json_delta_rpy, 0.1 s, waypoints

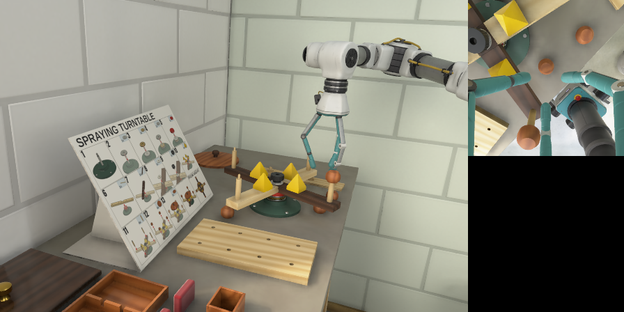R 444 -162 940, 0 0 -100, -99 -17 0, 49, tips 0 -31 200, 27 16 199, -27 15 199. Base. Camera 324 855 1270, 34 -89 -30, -93 -37 5

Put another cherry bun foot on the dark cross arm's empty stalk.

{"arm": {"position": {"x": 0.4, "y": 0.0, "z": -7.5}, "rotation": {"roll": 0.0, "pitch": -0.2, "yaw": 0.1}, "thumb": {"thumb_x": 0.0, "thumb_y": -0.1, "thumb_z": 0.0}, "index": {"index_x": -0.3, "index_y": -0.2, "index_z": 0.0}, "middle": {"middle_x": 0.4, "middle_y": 0.1, "middle_z": 0.1}}, "base": {"forward": -0.4, "left": -0.2, "turn_left": 0.0}}
